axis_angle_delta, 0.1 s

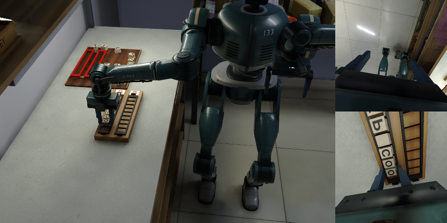R 418 -513 869, 1 0 -100, -6 100 0, 36. L 398 121 1069, 0 0 -100, 0 -100 0, 110. Base. Camera 1467 -58 1790, -77 -16 -62, -19 98 -1

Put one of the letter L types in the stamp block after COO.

right position: 0.0 0.0 1.8
base: 0.0 0.0 0.0
